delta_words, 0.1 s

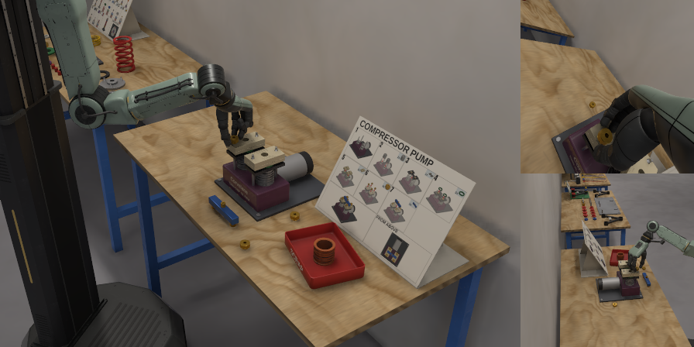R -86 912 1636, 1 100 0, 47 0 88, 34, tips 20 29 149, 31 83 150, 8 83 150, -13 48 80. Base. Camera 1103, 0 54 84, 100 1 0

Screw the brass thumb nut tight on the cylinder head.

R right 1 up 1 ccw 19 close 6t500505500i500496500m500495500r500500499 B500500500
